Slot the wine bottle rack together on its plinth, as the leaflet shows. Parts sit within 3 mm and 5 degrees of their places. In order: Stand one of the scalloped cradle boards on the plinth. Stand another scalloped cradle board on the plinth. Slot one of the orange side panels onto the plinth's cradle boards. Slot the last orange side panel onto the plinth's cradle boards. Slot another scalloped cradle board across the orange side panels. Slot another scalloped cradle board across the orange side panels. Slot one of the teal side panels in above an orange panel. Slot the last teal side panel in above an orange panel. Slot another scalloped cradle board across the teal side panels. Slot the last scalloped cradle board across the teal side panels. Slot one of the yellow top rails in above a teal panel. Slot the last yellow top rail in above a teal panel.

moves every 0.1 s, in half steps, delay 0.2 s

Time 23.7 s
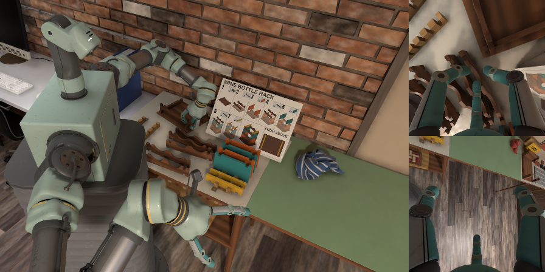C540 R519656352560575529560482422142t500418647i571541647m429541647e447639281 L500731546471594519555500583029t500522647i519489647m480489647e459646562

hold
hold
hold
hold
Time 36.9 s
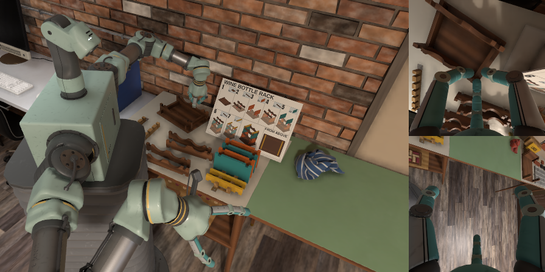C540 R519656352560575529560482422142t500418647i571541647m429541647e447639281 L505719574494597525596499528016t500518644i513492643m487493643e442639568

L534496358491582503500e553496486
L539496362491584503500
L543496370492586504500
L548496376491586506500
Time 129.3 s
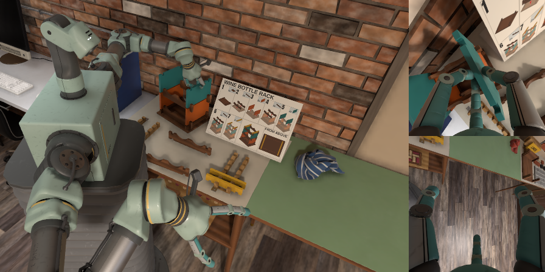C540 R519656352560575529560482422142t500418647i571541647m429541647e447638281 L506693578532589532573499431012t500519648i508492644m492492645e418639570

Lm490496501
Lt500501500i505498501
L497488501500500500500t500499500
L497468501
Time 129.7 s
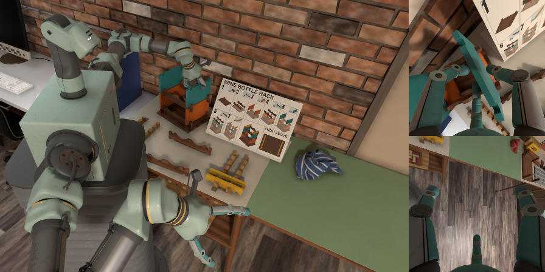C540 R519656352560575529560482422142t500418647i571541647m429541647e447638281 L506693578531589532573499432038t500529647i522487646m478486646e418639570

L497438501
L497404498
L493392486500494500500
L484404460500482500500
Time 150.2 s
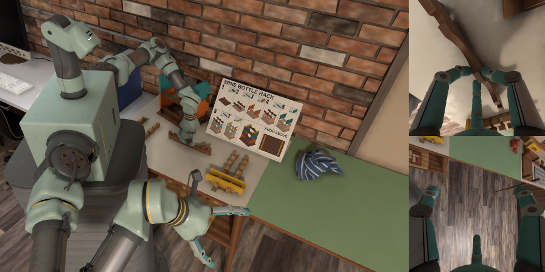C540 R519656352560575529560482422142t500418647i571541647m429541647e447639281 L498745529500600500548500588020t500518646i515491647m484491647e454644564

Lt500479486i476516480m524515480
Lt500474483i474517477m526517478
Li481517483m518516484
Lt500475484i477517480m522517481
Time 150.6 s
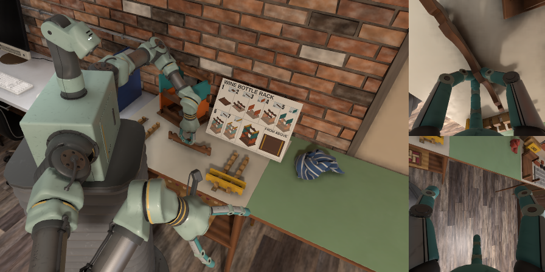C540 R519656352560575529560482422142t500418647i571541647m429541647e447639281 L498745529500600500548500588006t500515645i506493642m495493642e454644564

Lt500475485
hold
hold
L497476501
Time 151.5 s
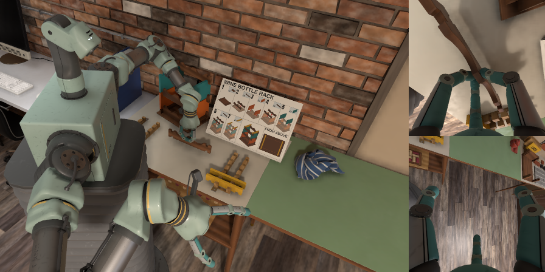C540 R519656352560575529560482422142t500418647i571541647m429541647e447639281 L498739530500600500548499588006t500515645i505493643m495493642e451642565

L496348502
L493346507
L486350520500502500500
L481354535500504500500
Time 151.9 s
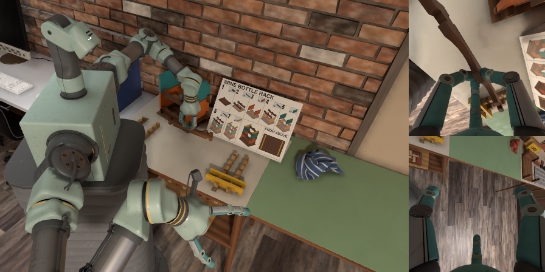C540 R519656352560575529560482422142t500418647i571541647m429541647e447639281 L499718530501600501548499588006t500515645i505493643m495493642e444635568

L472364556500506500500
L465374573500510500500
L458388590502512501500
L453400601502512501500
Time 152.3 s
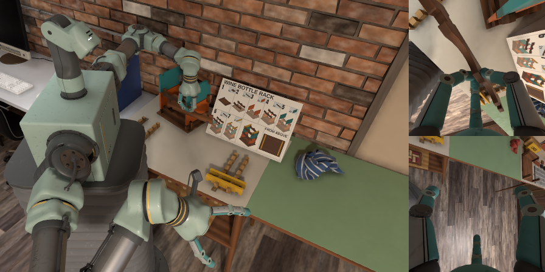C540 R519656352560575529560482422142t500418647i571541647m429541647e447639281 L497696534501600501549499587006t500515645i505493643m495493642e435632569

L450414613503514499500
L447428621503514499500
L444446629503516499500e441526498
L442466632504516501500e447528496
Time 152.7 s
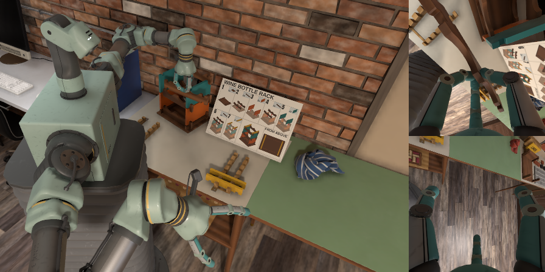C540 R519656352560575529560482422142t500418647i571541647m429541647e447639281 L490680549501600501555498584006t500515645i505493643m495493642e424634570

L443490630504516501500e451520498
L448510619504514501500e452510496
L461530589e462504496
L473538557503506499500
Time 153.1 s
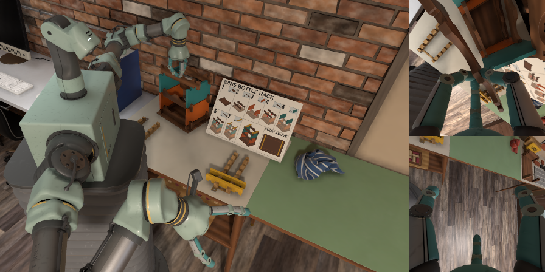C540 R519656352560575529560482422142t500418647i571541647m429541647e448639281 L482673569502600502561497579006t500515645i505493643m495493642e414638570

L486530527503504499500
hold
L496506502
hold
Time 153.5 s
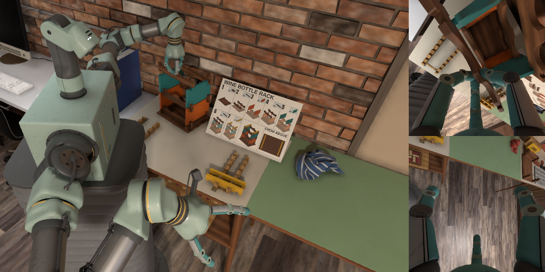C540 R519656352560575529560482422142t500418647i571541647m429541647e448639281 L477678580502600503565497576006t500515645i505493643m495493642e409639569

hold
hold
hold
hold
hold
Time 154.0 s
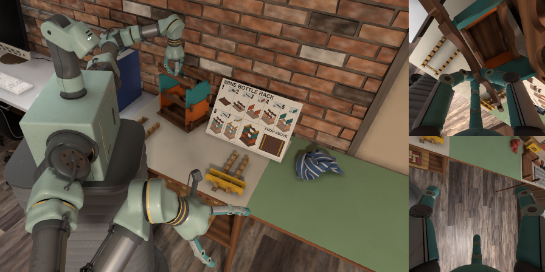C540 R519656352560575529560482422142t500418647i571541647m429541647e448639281 L477680581502600503565496576006t500515645i505493643m495493642e408639569

L497496498
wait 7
L499498497
L502502497499502502500
L504504498498502503500
L502508497
L501510498
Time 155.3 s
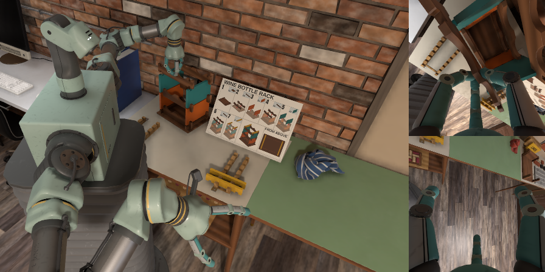C540 R519656352560575529560482422142t500418647i571541647m429541647e448639281 L477680581502600503566496575006t500515645i505493643m495493642e408639569

L499510497
L498510499
L497510498
L497510498
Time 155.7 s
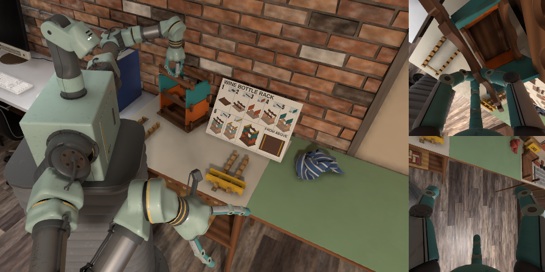C540 R519656352560575529560482422142t500418647i571541647m429541647e448639281 L478682581501600502566498575006t500515645i505493643m495493642e409639569

L497510498
L498510499
L497510498
L497510498
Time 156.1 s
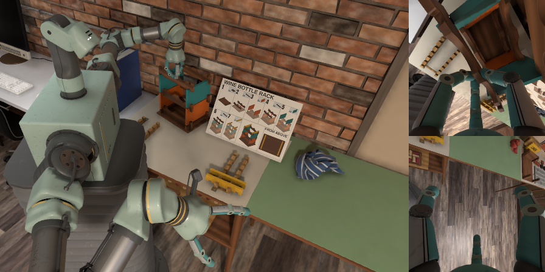C540 R519656352560575529560482422142t500418647i571541647m429541647e448639281 L477684581501600503566498575006t500515645i505493643m495493642e409639569

L497510498
L497508498
hold
hold
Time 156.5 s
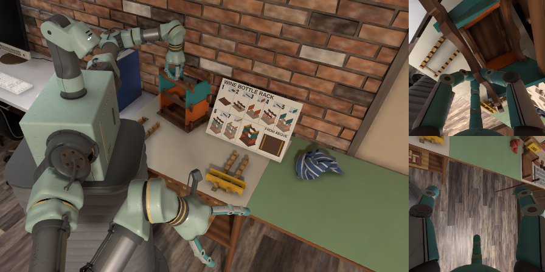C540 R519656352560575529560482422142t500418647i571541647m429541647e448639281 L477686581501600502566498575006t500515645i505493643m495493642e408640569

hold
Li478517480
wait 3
Lt500486493i487510490m513510491
Lt500499499i499501499m501501499
Lt500501500i501499500m499499500
Lt500502500i502499500m498499500
L498500499t500503500i503499500m497499500
Lt500507500i508496501m492497501
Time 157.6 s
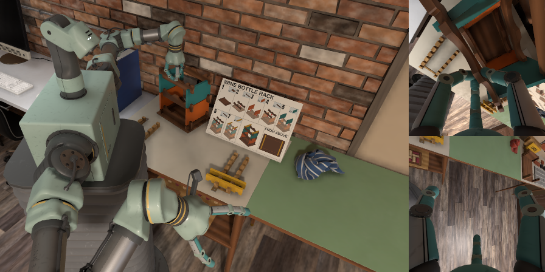C540 R519656352560575529560482422142t500418647i571541647m429541647e448639281 L477686580501600503566498575010t500517646i507492643m493492643e408640569

Lt500511500i513495502m487495502
Lt500508501i513495503m487495504
Li510497503m490497503
hold
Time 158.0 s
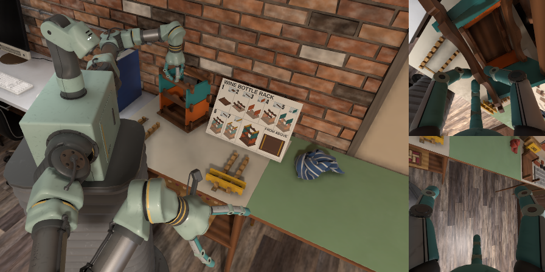C540 R519656352560575529560482422142t500418647i571541647m429541647e448639281 L477687580501600502566498575027t500526646i516488644m485488644e408640569

L498486499i503500501m497500501
L498466499
L499440497
L500410493m499500500
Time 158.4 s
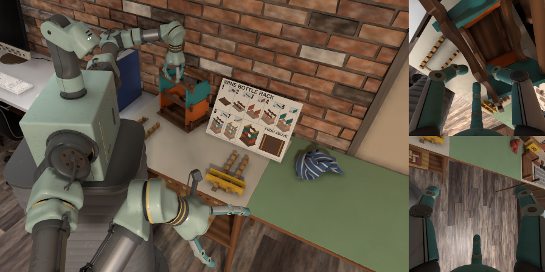C540 R519656352560575529560482422142t500418647i571541647m429541647e448639281 L477686580501600502566498575038t500528647i523486647m477487646e408640569

L509402477502498501500t500494500i496502500m504502500
L524414446
L540448416501496503500t500497499i497502499m503502499
L554484392502494504500t500490496i487508494m513508494
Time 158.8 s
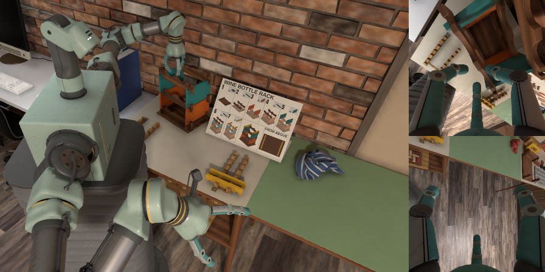C540 R519656352560575529560482422142t500418647i571541647m429541647e448639281 L478674579501600503566497575035t500525647i522487647m478487647e410637569

L561514379502492504500t500499500i499501500m501501500
L564530374502492504500
L562540373502492504500t500504502
L562544373501492503500
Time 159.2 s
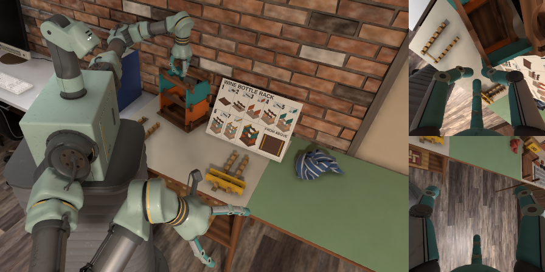C540 R519656352560575529560482422142t500418647i571541647m429541647e448639281 L487671563499600504563498577020t500519645i515492645m485492644e419634570

L561546372501492503500
L562548373501492503500
L562552373501492503500
L561556375501492503500
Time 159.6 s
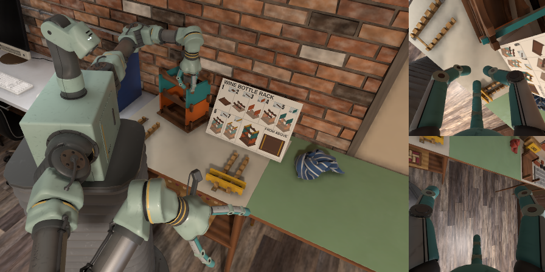C540 R519656352560575529560482422142t500418647i571541647m429541647e448639281 L497678544496600506560498580028t500522647i519489647m481489646e433631569

L561560375501492503500
L560562376501492503500
L561566379501492503500e626524443
L558568382501494503500
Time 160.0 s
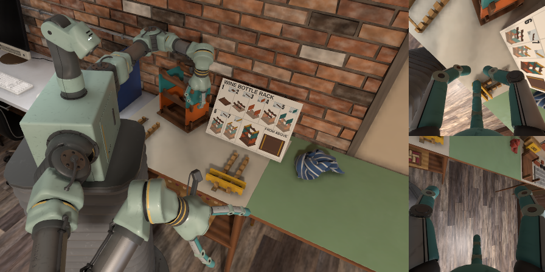C540 R519656352560575529560482422142t500418647i571541647m429541647e447639281 L507687525494600506557498582028t500522647i519489647m481489646e452632565

L557570384501494503500
L557572384501494503500
L556576386501492503500
L556578386501492503500
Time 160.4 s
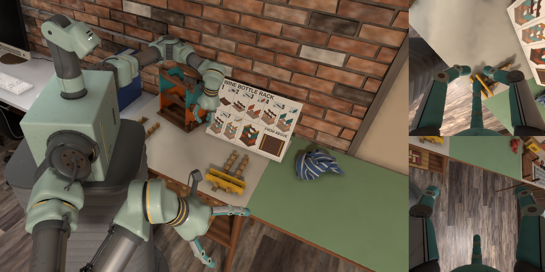C540 R519656352560575529560482422142t500418647i571541647m429541647e447639281 L516698507491599507554499584028t500522647i519489647m481489646e471636556

L555580387501492503500
L557580388501494503500
L555582390501494503500
L555582390501494503500
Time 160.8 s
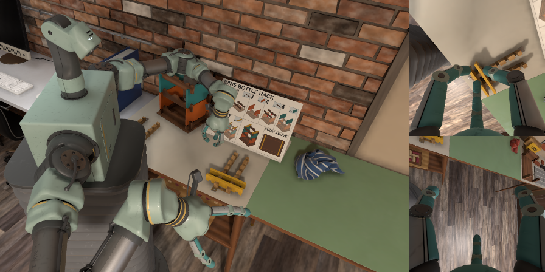C540 R519656352560575529560482422142t500418647i571541647m429541647e447639281 L527712487489599507550500587028t500522647i519489647m481489646e490647539

L552586395501494503500
L545588405502494501500
L537584424502496501500
L524574451
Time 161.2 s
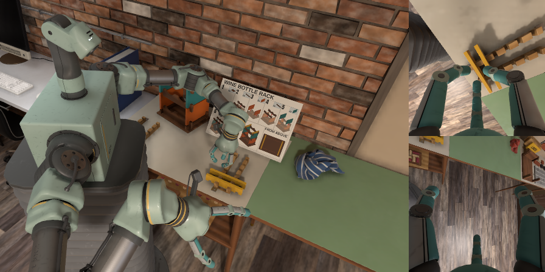C540 R519656351560575529560482422142t500418647i571541647m429541647e447639281 L535724473486599507548500588028t500522647i519489647m481489646e498653526

L512556475
L504534491
hold
hold
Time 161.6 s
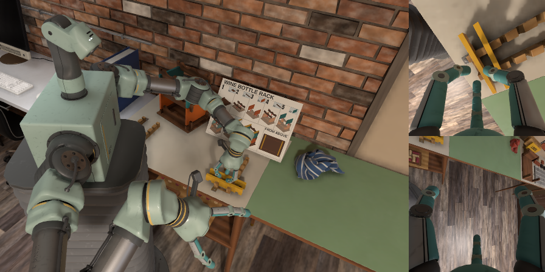C540 R519656351560575529560482422142t500418647i571541647m429541647e447639281 L539735465485599508546500589028t500522647i519489647m481489646e502661513

hold
hold
hold
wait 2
L497498505
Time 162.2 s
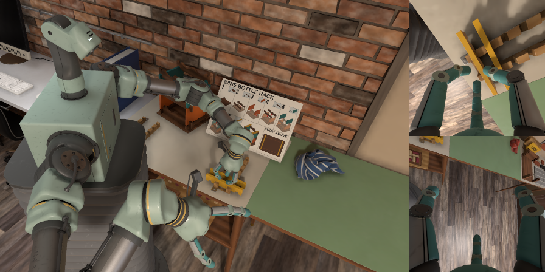C540 R519656351560575529560482422142t500418647i571541647m429541647e447639281 L539736464486599508546500589028t500522647i519489647m481489646e502663512

hold
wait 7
L497516501
L497534501498498499500
L496546499
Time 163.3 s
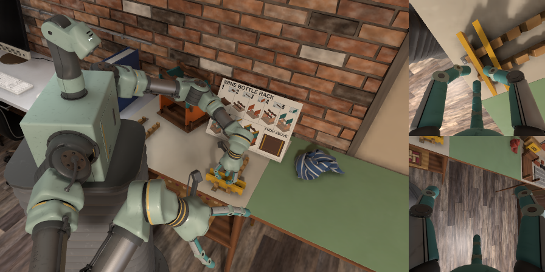C540 R519656351560575529560482422142t500418647i571541647m429541647e447639281 L539736465486599508546500589028t500522647i519489647m481489646e502663513

L497546501
L497536501
L497528501
L497516501
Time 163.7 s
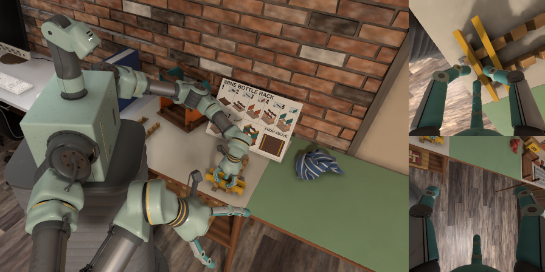C540 R519656351560575529560482422142t500418647i571541647m429541647e447639281 L539742464486599507546500589028t500522647i519489647m481489646e501666511

Lm497499502
Lm494498503
Lt500492500i493504500m502502503
Lt500497499i496502498m498500501
